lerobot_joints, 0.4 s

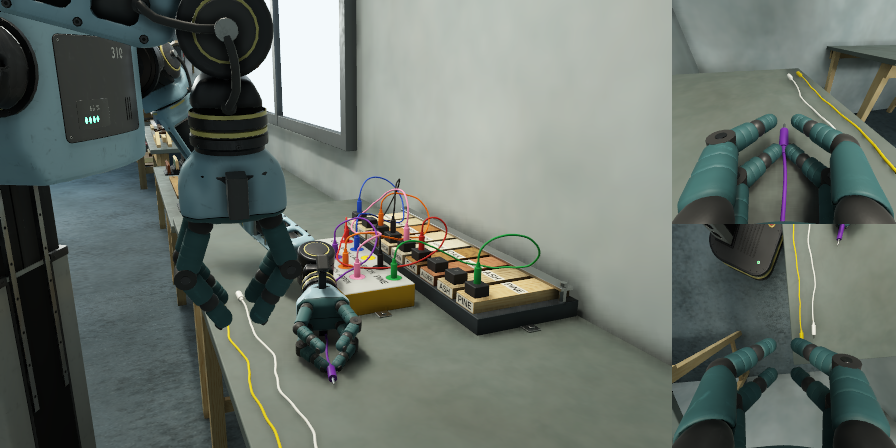R joints -36 117 27 102 114 -75 -2, 444 -363 227, -4 8 -100, 91 42 0, 14, tips 19 -15 131, 19 15 131, -19 15 132, -19 -15 131. L joints 21 19 -53 75 114 -30 -3, 469 -82 26, 28 -92 -26, -96 -29 0, 14, tips 19 15 131, 19 -15 131, -19 -9 131, -19 9 130. Torso joints 737. Base. Camera 606 -792 419, -17 95 -27, 99 17 -2
{"right_j1.pos": -36.2, "right_j2.pos": 116.8, "right_j3.pos": 27.4, "right_j4.pos": 102.2, "right_j5.pos": 114.3, "right_j6.pos": -75.0, "right_j7.pos": -2.1, "right_grip.pos": 12, "right_thumb_x.pos": 18.6, "right_thumb_y.pos": -15.3, "right_thumb_z.pos": 130.9, "right_index_x.pos": 18.6, "right_index_y.pos": 14.8, "right_index_z.pos": 131.2, "right_middle_x.pos": -18.6, "right_middle_y.pos": 15.2, "right_middle_z.pos": 131.5, "right_ring_x.pos": -18.6, "right_ring_y.pos": -15.1, "right_ring_z.pos": 130.9, "left_j1.pos": 21.2, "left_j2.pos": 19.2, "left_j3.pos": -53.0, "left_j4.pos": 75.4, "left_j5.pos": 114.2, "left_j6.pos": -30.1, "left_j7.pos": -3.1, "left_grip.pos": 12, "left_thumb_x.pos": 18.6, "left_thumb_y.pos": 14.9, "left_thumb_z.pos": 131.5, "left_index_x.pos": 18.6, "left_index_y.pos": -14.9, "left_index_z.pos": 131.1, "left_middle_x.pos": -18.6, "left_middle_y.pos": -9.2, "left_middle_z.pos": 130.6, "left_ring_x.pos": -18.6, "left_ring_y.pos": 8.7, "left_ring_z.pos": 130.1, "t1.pos": 737.4, "forward.pos": 0.0, "left.pos": 0.0, "turn_left.pos": 0.0}

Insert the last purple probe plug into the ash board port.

{"right_j1.pos": -36.2, "right_j2.pos": 116.8, "right_j3.pos": 27.4, "right_j4.pos": 102.2, "right_j5.pos": 114.3, "right_j6.pos": -75.0, "right_j7.pos": -2.1, "right_grip.pos": 13, "right_thumb_x.pos": 18.6, "right_thumb_y.pos": -14.9, "right_thumb_z.pos": 131.6, "right_index_x.pos": 18.6, "right_index_y.pos": 15.0, "right_index_z.pos": 131.3, "right_middle_x.pos": -18.6, "right_middle_y.pos": 15.8, "right_middle_z.pos": 131.5, "right_ring_x.pos": -18.6, "right_ring_y.pos": -15.5, "right_ring_z.pos": 130.9, "left_j1.pos": 21.6, "left_j2.pos": 20.0, "left_j3.pos": -53.6, "left_j4.pos": 76.7, "left_j5.pos": 113.6, "left_j6.pos": -29.5, "left_j7.pos": -1.4, "left_grip.pos": 12, "left_thumb_x.pos": 18.6, "left_thumb_y.pos": 15.0, "left_thumb_z.pos": 131.5, "left_index_x.pos": 18.6, "left_index_y.pos": -15.4, "left_index_z.pos": 131.3, "left_middle_x.pos": -21.6, "left_middle_y.pos": 0.8, "left_middle_z.pos": 126.6, "left_ring_x.pos": -19.6, "left_ring_y.pos": -0.9, "left_ring_z.pos": 126.2, "t1.pos": 737.3, "forward.pos": 0.0, "left.pos": 0.1, "turn_left.pos": 0.0}
